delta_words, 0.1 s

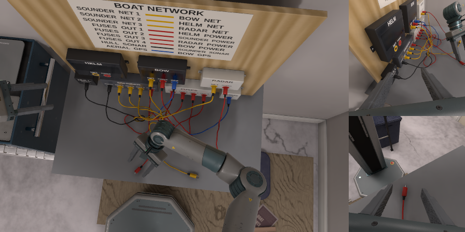R -146 1201 45, -42 81 -42, -71 0 71, 75. L -460 1006 289, 76 58 28, 35 0 -94, 74. Base. Camera 1271, 0 98 21, 100 0 0

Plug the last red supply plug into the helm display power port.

R left 1 down 5 near 1 close 40 L right 0 B500500500
